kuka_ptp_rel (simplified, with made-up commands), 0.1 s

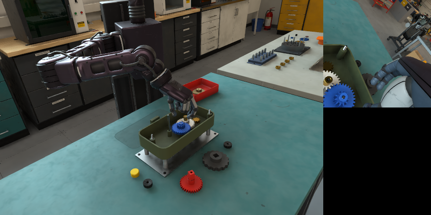R joints 93 39 -84 106 86 -61 16, 498 -21 148, -1 1 -100, 59 81 0, 30, tips 12 18 104, 20 60 105, 5 61 105, -8 34 51, -18 32 47. Torso joints 602. Camera 1030 -274 518, -81 29 -51, 37 93 -6

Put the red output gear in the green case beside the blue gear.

PTP_REL {A1 -1.37, A2 -1.40, A3 0.53, A4 -6.10, A5 1.70, A6 0.24, A7 -6.17}
